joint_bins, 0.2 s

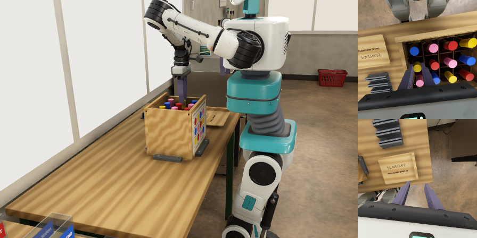R joints 122 107 -108 127 -89 106 37, 267 -453 241, 0 0 -100, -26 -97 0, 50. L joints 113 3 -115 102 -69 63 -88, 363 -35 189, 0 -1 -100, -6 100 -1, 26. Torso joints 396. Base. Camera -143 1309 614, 34 -88 -34, -93 -36 -3

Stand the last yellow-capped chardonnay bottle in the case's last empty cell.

128 128 128 128 128 128 128 99 127 128 128 128 128 128 128 0 128 128 128 128
